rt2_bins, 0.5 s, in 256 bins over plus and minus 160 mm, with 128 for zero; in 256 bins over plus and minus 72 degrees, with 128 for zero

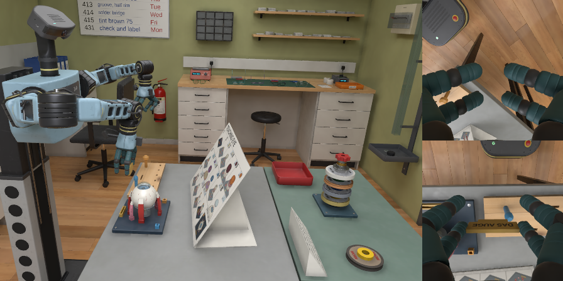R 356 -135 126, -14 1 -99, -1 100 1, 61, tips 19 -39 131, 19 39 131, -19 40 131, -19 -40 131. L 335 343 202, 0 0 -100, 64 77 0, 20, tips 19 18 109, 19 -18 109, -19 -18 109, -19 18 109. Base. Camera 684 -1222 638, -1 94 -34, 100 3 3

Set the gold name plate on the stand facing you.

0 133 48 107 128 128 127 114 128 128 128 128 128 128 128 127 128 128 129 128 128 128 128 128 128 128 209 128 128 128 128 128 128 128 128 128 128 128 128 128 128 128
